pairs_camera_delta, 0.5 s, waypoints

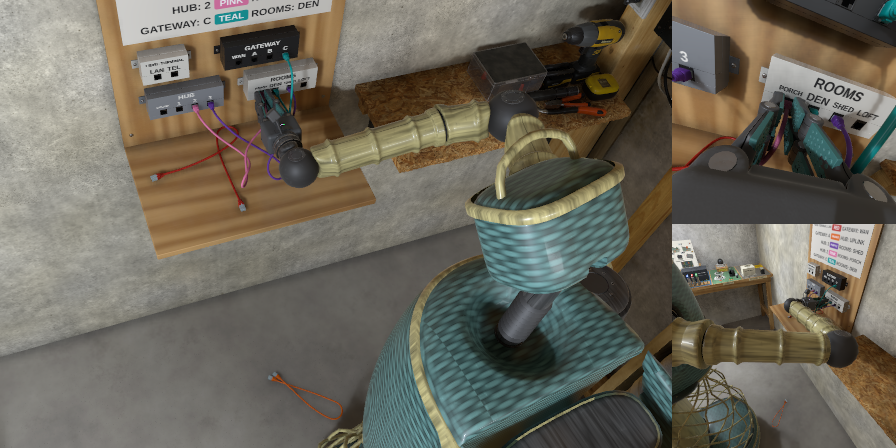R -169 -285 1667, -39 -71 59, 92 -26 29, 12. Base. Camera 2260, 12 -56 -82

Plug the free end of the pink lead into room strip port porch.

position x=-1 y=-1 z=+4 rotation rx=+3.4 ry=-0.8 rz=+0.9 grip=-12 | base forward=+0 left=+0 turn_left=+0.0
